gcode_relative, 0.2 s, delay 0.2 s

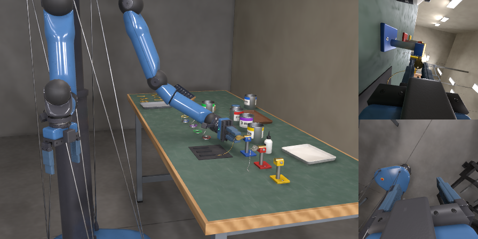R 318 -463 982, 0 0 -100, 0 -100 0, 94. L 615 217 929, 80 -60 -5, 4 -3 100, 22. Base. Camera 1154 -1219 1427, -48 84 -27, 87 50 1

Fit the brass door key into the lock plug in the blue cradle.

T2 G91 G1 X3.7 Y3.2 Z0.0 A0.0 B0.0 C0.0 S0.0
